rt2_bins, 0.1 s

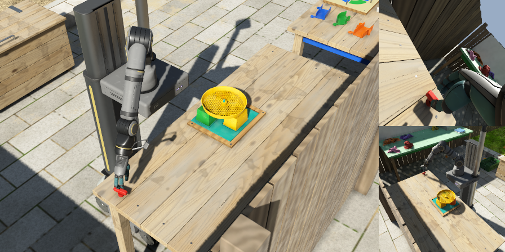R 334 -400 70, 0 1 -100, 33 -94 -1, 25, tips 13 21 104, 18 58 105, 4 59 105. Base. Camera 1181 -1033 1335, -46 56 -69, 78 63 -2

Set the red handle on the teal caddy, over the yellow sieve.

0 128 127 127 128 128 127 176 128 128 128 128 128 128 128 128 128 128 128 128
